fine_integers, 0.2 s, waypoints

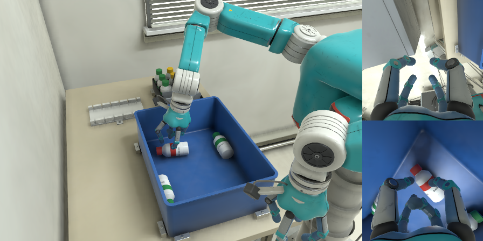R 487 -340 73, 20 -7 -98, -92 33 -21, 1, tips 0 -31 123, 25 0 123, 0 -17 79, -25 0 123. L 482 123 201, -1 1 -100, 27 -96 -1, 43, tips 0 28 123, 28 0 123, 0 -28 123, -28 0 123. Base. Camera 818 296 693, -40 -69 -60, -86 50 -1
48706,-33957,7261,-17280,24558,-2623,96,0,-3138,12336,2484,0,12346,0,-1703,7939,-2531,0,12344,48212,12283,20101,-31019,-4283,161,4273,0,2812,12302,2775,0,12308,0,-2801,12330,-2814,0,12296,0,0,0

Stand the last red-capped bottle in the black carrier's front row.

51021,-35377,5514,-16616,24748,-3061,179,0,-3216,12360,2493,0,12342,0,-1691,7941,-2519,0,12349,48209,12269,20066,-31001,-4231,190,4322,0,2794,12297,2809,0,12301,0,-2812,12327,-2801,0,12306,-7,3,-10
